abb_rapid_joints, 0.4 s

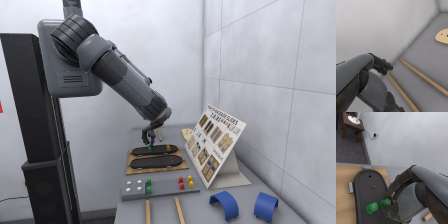R joints 45 5 -78 78 75 -57 -57, 334 195 59, 1 0 -100, -60 80 0, 20, tips 17 29 123, 25 65 124, 6 65 125, -13 40 66. L joints 60 98 -97 127 -141 72 -49, 360 404 172, 0 0 -100, -40 -92 0, 96, tips 17 12 122, 29 -106 124, 6 -107 125, -13 -40 67. Torso joints 817. Base. Camera 174 -812 479, 26 94 -23, 96 -27 -3
T_ROB_R: MoveAbsJ [45.2,5.3,-78.0,77.9,75.0,-56.8,-56.8], vmax, fine, tool0;
T_ROB_R: g_MoveTo 19.7;
T_ROB_R: Set_thumb [17.3,28.7,123.5];
T_ROB_R: Set_index [25.2,65.1,124.2];
T_ROB_R: Set_middle [5.6,64.7,124.5];
T_ROB_R: Set_ring [-13.1,40.3,65.9];
T_ROB_L: MoveAbsJ [59.8,97.8,-97.1,126.9,-141.0,71.7,-49.5], vmax, fine, tool0;
T_ROB_L: g_MoveTo 96.0;
T_ROB_L: Set_thumb [17.1,12.4,122.1];
T_ROB_L: Set_index [29.0,-105.7,123.6];
T_ROB_L: Set_middle [5.6,-106.9,125.2];
T_ROB_L: Set_ring [-13.1,-40.0,66.7];
Set_torso [817.1];
Set_base [0.0,0.0,0.0];

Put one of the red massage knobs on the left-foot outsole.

T_ROB_R: MoveAbsJ [43.9,20.4,-75.5,93.3,77.2,-59.6,-57.1], vmax, fine, tool0;
T_ROB_R: g_MoveTo 20.0;
T_ROB_R: Set_thumb [17.3,28.4,123.5];
T_ROB_R: Set_index [25.1,65.2,124.2];
T_ROB_R: Set_middle [5.6,65.3,124.5];
T_ROB_R: Set_ring [-13.3,40.3,66.5];
T_ROB_L: MoveAbsJ [59.7,97.7,-97.1,126.7,-141.1,71.6,-49.4], vmax, fine, tool0;
T_ROB_L: Set_thumb [17.2,12.5,122.3];
T_ROB_L: Set_index [28.6,-105.9,123.8];
T_ROB_L: Set_middle [5.6,-107.1,125.1];
T_ROB_L: Set_ring [-13.3,-39.9,66.2];
Set_torso [818.2];
Set_base [-0.1,0.0,0.0];
